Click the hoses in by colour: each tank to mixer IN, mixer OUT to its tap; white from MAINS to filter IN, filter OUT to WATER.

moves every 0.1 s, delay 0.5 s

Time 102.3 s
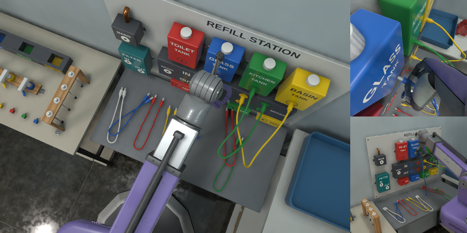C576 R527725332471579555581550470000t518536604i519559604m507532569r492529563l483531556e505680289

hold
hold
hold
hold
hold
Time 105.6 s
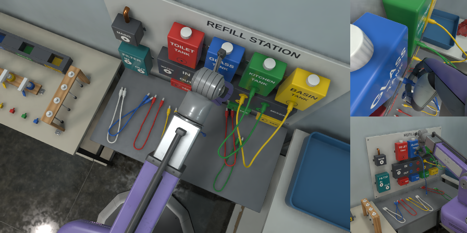C576 R528724334471579555581550470000t517536604i519558603m507532569r492529563l483531556e506680291

hold
hold
R501501503
hold
R502501503
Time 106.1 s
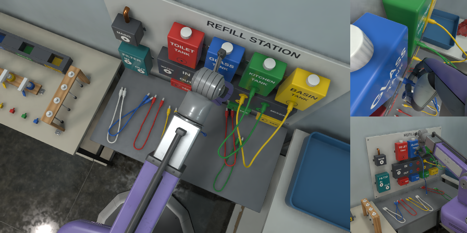C576 R528724334471579555581550470000t516536605i519558603m507532569r492529563l483531556e506680291

hold
hold
hold
hold
hold
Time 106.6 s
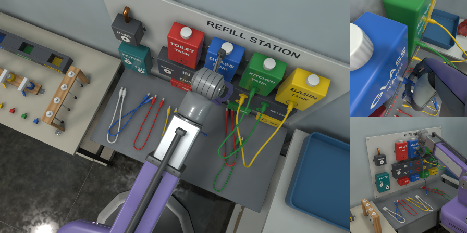C576 R528725334471579555581550470000t517536605i519558603m507532569r492529563l483531556e506680291

R502501505499500500500
R502500506499501500500
R502500506498502501500t506526478i506478482
R502500505499502501500
hold
hold
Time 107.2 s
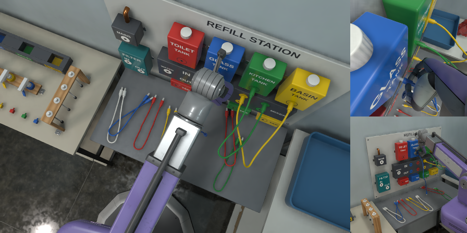C576 R528725334472579555581550470000t517536605i519558603m507532569r492529563l483531556e506680291

R502500506500502500500
R502500508500504500500
R503500510501506499500
R503501512501506499500t506525478i506477480
R504501512501505500500
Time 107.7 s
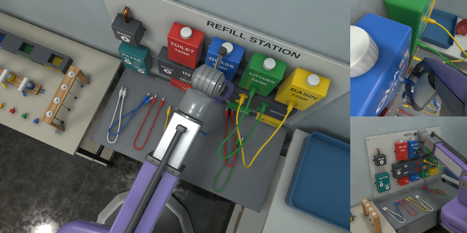C576 R528725335472579555580550468000t517536605i519558603m507532569r492529563l483531556e506680293

R503501512500503500500
R503502509
R503501507
R504502507500499500500
R505502506500498500500
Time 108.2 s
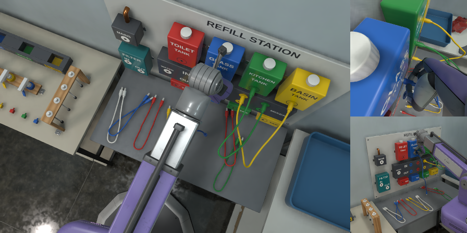C576 R529724337478578558578550461000t514537605i519558603m507532569r492529563l483531556e505680295

R504502505501497500500
R503502503501496500500
R502502500501495500500
R500501499500495500500
R500501499
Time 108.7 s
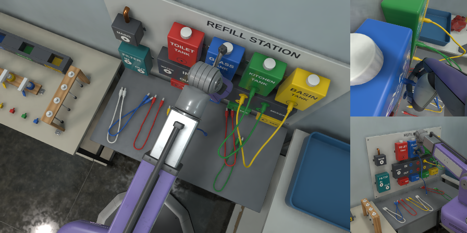C576 R529724337479578558578550461000t514537605i519558603m507532569r492529563l483531556e505680295

hold
hold
hold
Rt503519487i504484489l500500501
Rt501505497i501496498r500500499l500500501
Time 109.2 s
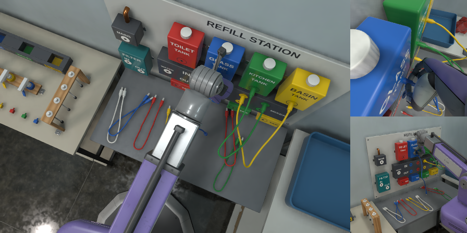C576 R529725337476578558580550467000t517537605i519558602m507532569r492529563l483531556e505681293

Rt500499500i500501500r501500500l501500500
Rr499500500l501500500
Rt501499499r499500500
Ri500501500
Rt500496501i499503501
Rt500492499i498508502m500501507r500500503l500499504
Rt500488499i498513503m500502510r500501509l500500509
Rt501491500i499509502m500501506l500500506
Rt500497499m499502508l500501509
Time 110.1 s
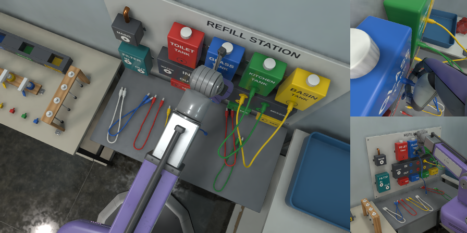C576 R529725337476578558580550467000t517534605i519560602m507532569r492529564l483531556e505681293

Rm499502508r500501503
R501498498i500499500r499502504l500502507
R502495496m500501504r499501503l500502504
R503491493m500501502r499501503l500501502
R504485487r500500501l500501502
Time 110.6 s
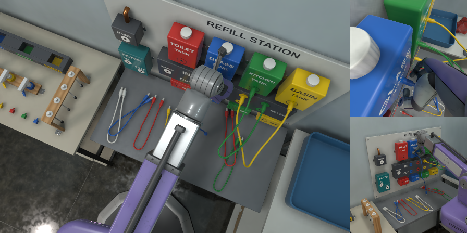C576 R529725337475578558580550467015t517523605i517572605m507534578r492529573l483531564e505681293

R502481481499499498500m500501501
R496478477495497494500
R488476476491494488500
R482474477486491482500
R477474478482489478500
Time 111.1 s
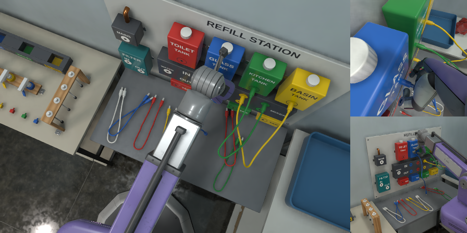C576 R530722334475578558580550467015t517524604i517571605m506536586r491531578l482532570e506678290

R474472478480488476500
R474473478479487477500
R478481477479487479500
R486495481478489480500
R499518490477492480500
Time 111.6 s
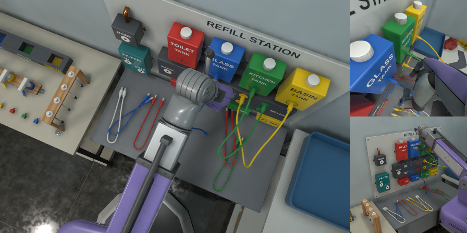C576 R524710322489591541592524471015t517524604i517571605m506536586r491531578l482533570e493669286

R510539501477495480500
R517555509477496480500
R518562513477495480500
R515566514477493481500
R511567513478492482500
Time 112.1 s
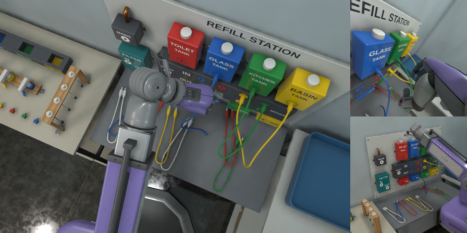C576 R517705312520598506598481489015t517524604i517571605m506536586r491531578l482533570e474672286

R508568511479491485500
R504569510479491487500
R500569508480491491500
R497570506480492494500
R494569502481495499500
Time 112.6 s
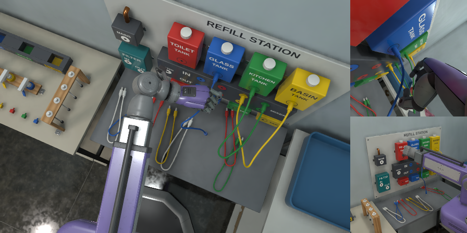C576 R525735316552581473585449513015t517524604i517571605m506536586r491531578l482533570e471709298

R491566498482499503500
R489566495481504509500
R491563492480508513500
R497558488478511516500
R503551486477512517500
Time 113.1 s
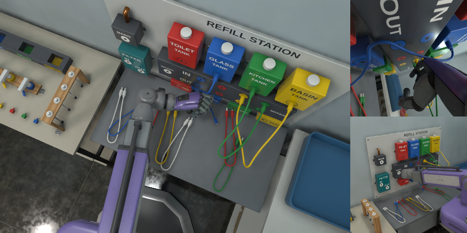C576 R525773319568557454573448544015t517524604i517571605m506536586r491531578l482533570e468746302

R509542485481511514500
R512531486486508510500
R510519488493505506500
R506509493
R503503496
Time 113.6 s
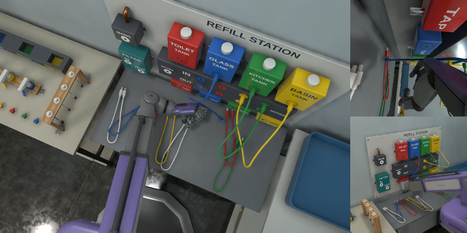C576 R522800314549549428587480546015t517524604i517571605m506536586r491531578l482533570e470768312

R501500498500500500500
hold
hold
hold
hold
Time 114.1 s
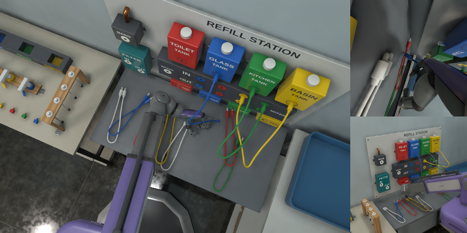C576 R526810309539544419591494540015t517524604i517571605m506536586r491531578l482533570e477775314

hold
hold
hold
R499500500
R493500501502499501500t501503501i500496500
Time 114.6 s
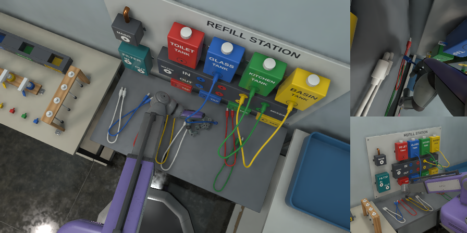C576 R525810309539544419591494540015t517524604i517571605m506536586r491531578l482533570e477775314

R484500501505499503500t501505500
R470496498510500506500
R458492493513500508500t500502499i500497499r500500499l501500500
R450486483510500506500t501506498i502491496m500499497r500499496l501499498
R448482474504501503500t500500501i500499500m500500501r500500499l501500500
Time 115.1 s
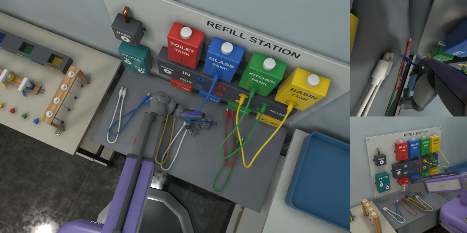C576 R524810309539544419591494541014t517524604i517570605m506536586r491531578l482533570e476775314

R452482470496501498500t500501500i500498499m500500501
R458483471489501494500t500498501i499504502r500500501l500501502
R468487478488501493500t500499500
R480491486490501495500l500500501
R491495493494501497500
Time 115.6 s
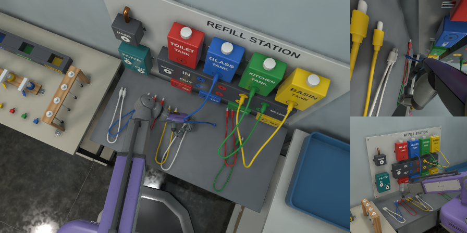C576 R504806304535559427591496541003t518531603i519562603m506536585r491531577l482532569e460764304

R497498497
hold
hold
hold
R501499497502504502500t499497500i499503500
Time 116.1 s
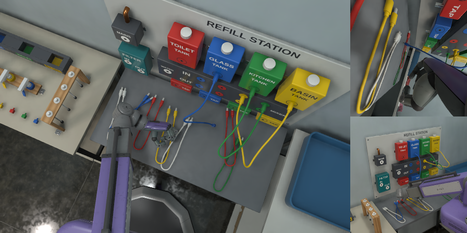C576 R490800294539544419591494541007t518529604i518566605m506536587r491531578l482532570e446765299

R500498493505508504500t499495501i499505500
R499496488511516506500t499495500
R498494484515522508500t500497500
R496492481517528510500
R494491479517530511500
R493490478516531512500
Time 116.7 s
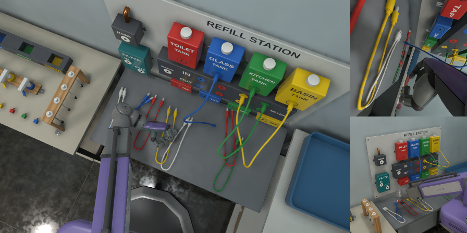C576 R489800294536546419593495537009t517528604i517567605m506536587r491531578l482532570e448764299

R494491477515530512500
R497494475513531513500
R500498473510532514500
R505503472507532515500
R508507473505532515500
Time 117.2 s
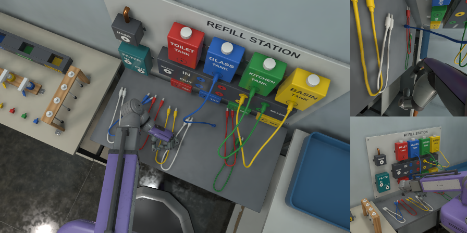C576 R485797285494569428600505496014t517524604i517571605m506536587r491531578l482532570e461749295

R510510478504532514500
R510512484503534514500
R512515496501534512500
R514518509499534511500
R517521525496534509500
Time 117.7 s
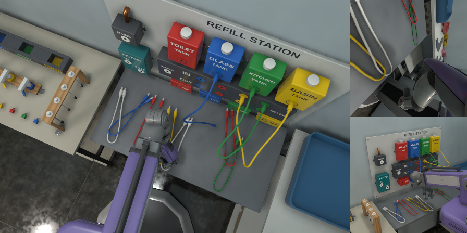C576 R483797274444573459579532448014t517524604i517571605m506536587r491531578l482532570e483743281

R521521536495534508500
R530518542494534507500
R539513541494534506500
R549508536496533505500
R556504530499532503500
